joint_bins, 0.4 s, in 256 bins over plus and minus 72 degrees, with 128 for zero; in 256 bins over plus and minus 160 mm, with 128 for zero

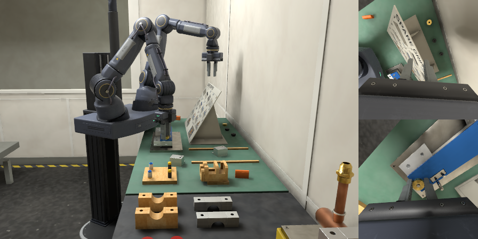R joints -55 54 -57 122 43 34 157, 370 -139 66, -1 0 -100, 7 100 0, 26. L joints -29 10 -33 92 -15 79 89, 418 296 322, 0 0 -100, 100 -1 0, 25. Torso joints 582. Base. Camera 1016 -1213 449, -46 86 -24, 88 47 0

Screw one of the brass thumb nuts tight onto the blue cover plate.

128 128 128 128 128 128 129 96 128 128 128 128 128 128 128 57 128 128 128 128
